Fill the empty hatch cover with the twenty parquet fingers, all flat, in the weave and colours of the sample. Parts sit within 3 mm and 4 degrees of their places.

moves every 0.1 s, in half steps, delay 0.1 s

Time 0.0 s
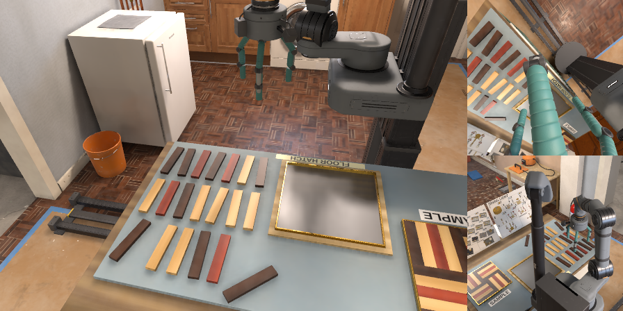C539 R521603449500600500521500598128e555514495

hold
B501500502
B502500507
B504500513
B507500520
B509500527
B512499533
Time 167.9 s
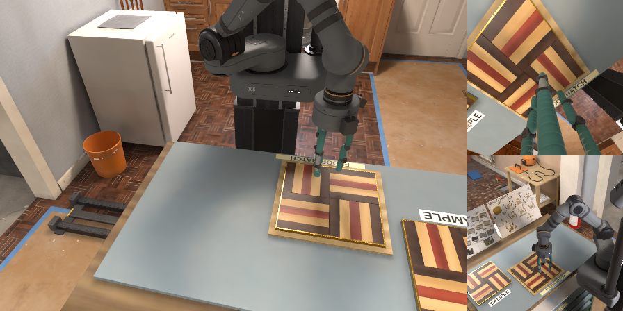C539 R560641415500600500403500523061e526529446

R498404499500500500540
R500412500501500503540
R500434500501500503540
R501460498
R500482500
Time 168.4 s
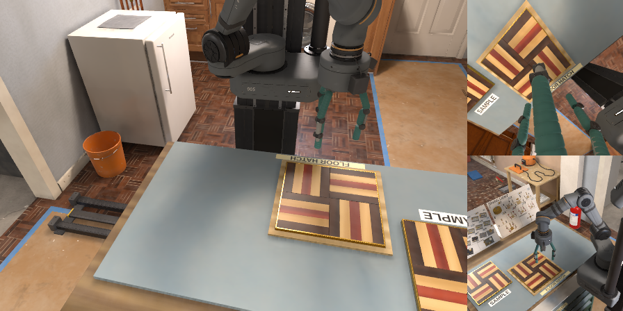C539 R560617415500600499403500522106e520521452

hold
hold
hold
hold
hold
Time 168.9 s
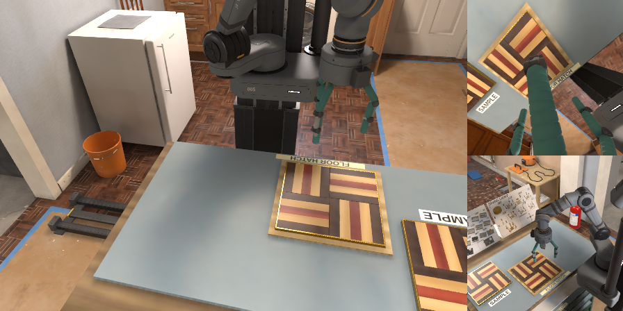C539 R560615415500600500403500522128e519520452

hold
hold
hold
hold
hold
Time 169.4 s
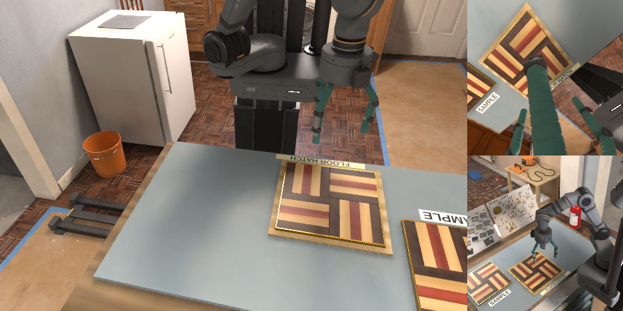C539 R560615415500600500403500522128e519520452

hold
hold
hold
hold
hold
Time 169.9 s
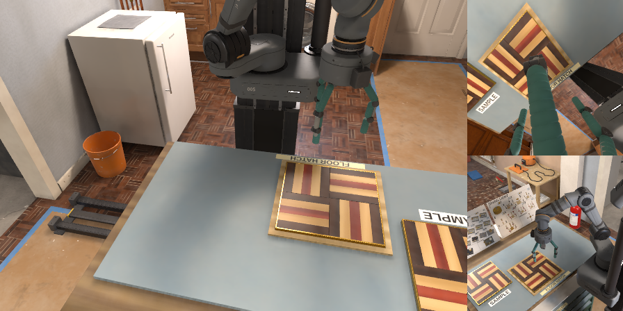C539 R560615415500600500403500522128e519520452

done
